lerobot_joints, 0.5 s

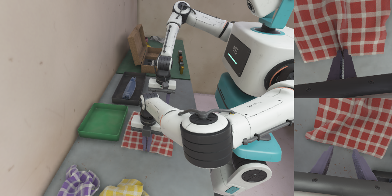R joints 108 16 -128 106 100 -55 -9, 396 -70 63, 0 0 -100, 100 1 0, 54. L joints 86 35 -111 100 -98 68 -26, 438 155 14, 0 0 -100, -100 7 0, 5. Torso joints 388. Base. Camera 408 623 624, 7 -81 -58, -99 -12 4
{"right_j1.pos": 107.5, "right_j2.pos": 16.2, "right_j3.pos": -127.5, "right_j4.pos": 106.5, "right_j5.pos": 99.6, "right_j6.pos": -54.7, "right_j7.pos": -8.8, "right_grip.pos": 42, "left_j1.pos": 86.0, "left_j2.pos": 35.1, "left_j3.pos": -110.7, "left_j4.pos": 100.5, "left_j5.pos": -97.9, "left_j6.pos": 68.0, "left_j7.pos": -26.3, "left_grip.pos": 4, "t1.pos": 387.9, "forward.pos": 0.0, "left.pos": 0.0, "turn_left.pos": 0.0}

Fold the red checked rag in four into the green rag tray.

{"right_j1.pos": 107.5, "right_j2.pos": 16.2, "right_j3.pos": -127.5, "right_j4.pos": 106.4, "right_j5.pos": 99.6, "right_j6.pos": -54.8, "right_j7.pos": -8.9, "right_grip.pos": 42, "left_j1.pos": 85.8, "left_j2.pos": 35.5, "left_j3.pos": -110.8, "left_j4.pos": 100.6, "left_j5.pos": -98.2, "left_j6.pos": 67.8, "left_j7.pos": -26.5, "left_grip.pos": 0, "t1.pos": 387.8, "forward.pos": -0.2, "left.pos": 0.0, "turn_left.pos": 0.0}
